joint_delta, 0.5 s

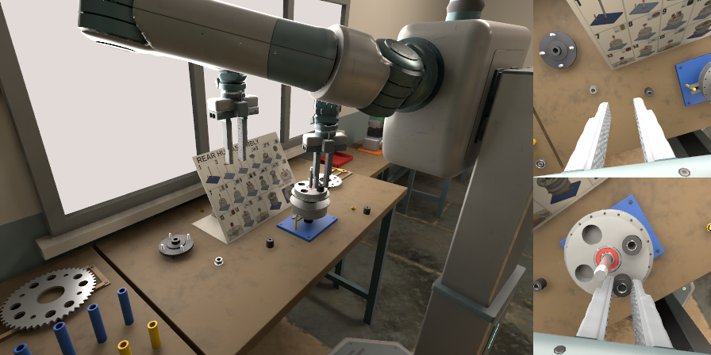R joints 87 5 -106 127 -102 79 -27, 352 47 171, 0 0 -100, -51 -86 0, 23. L joints 121 62 -123 133 96 -77 66, 439 320 298, 0 0 -100, -1 -100 0, 32. Torso joints 867. Base. Camera -228 752 579, 71 -58 -40, -63 -78 1

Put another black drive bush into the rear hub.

R489497483493481491501477 L499500499500499501500500 T501 B500500500
